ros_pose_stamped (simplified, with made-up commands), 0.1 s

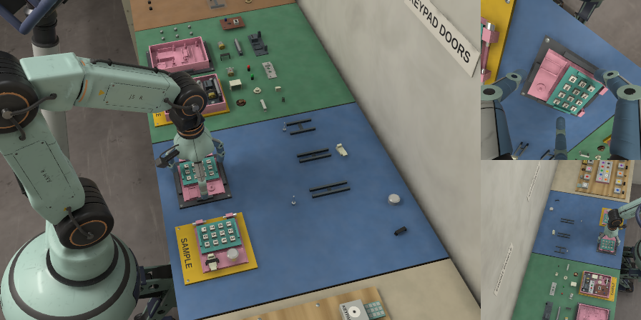R 260 79 44, 0 3 -100, -1 100 3, 115, tips 0 -66 147, 57 32 147, -57 32 147. Base. Camera 239 -706 936, 10 66 -74, 97 -22 -6
pose: {position: {x: 0.2599, y: 0.0792, z: 0.0443}, orientation: {x: -0.003, y: 1.000, z: 0.017, w: 0.002}}
gripper: {position: 0.1150}
thumb: {thumb_x: 0.0000, thumb_y: -0.0659, thumb_z: 0.1466}
index: {index_x: 0.0567, index_y: 0.0323, index_z: 0.1467}
middle: {middle_x: -0.0569, middle_y: 0.0324, middle_z: 0.1467}
base: {forward: 0.0000, left: 0.0000, turn_left: 0.000}

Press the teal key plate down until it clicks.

pose: {position: {x: 0.2603, y: 0.0793, z: 0.0452}, orientation: {x: -0.003, y: 1.000, z: 0.017, w: 0.001}}
gripper: {position: 0.1149}
thumb: {thumb_x: 0.0000, thumb_y: -0.0656, thumb_z: 0.1466}
index: {index_x: 0.0568, index_y: 0.0323, index_z: 0.1466}
middle: {middle_x: -0.0569, middle_y: 0.0326, middle_z: 0.1466}
base: {forward: -0.0001, left: 0.0002, turn_left: 0.000}
